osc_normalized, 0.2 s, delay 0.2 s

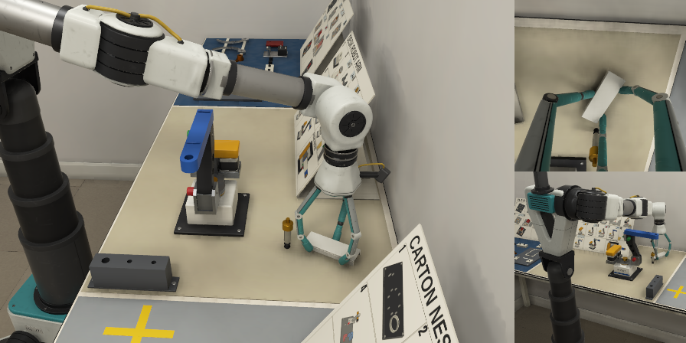R 739 -106 16, 0 0 -100, -33 -94 0, 58, tips 0 -19 199, 34 27 200, -34 27 200. Base. Camera 764 -874 686, -19 82 -55, 98 22 -1

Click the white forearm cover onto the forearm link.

[-0.004, -0.002, 0.047, 0.000, 0.000, 0.000, 0.51, 0.000, 0.000, 0.000, 0.000, 0.000, 0.000, 0.000, 0.000, 0.000, 0.000, 0.000, 0.000]
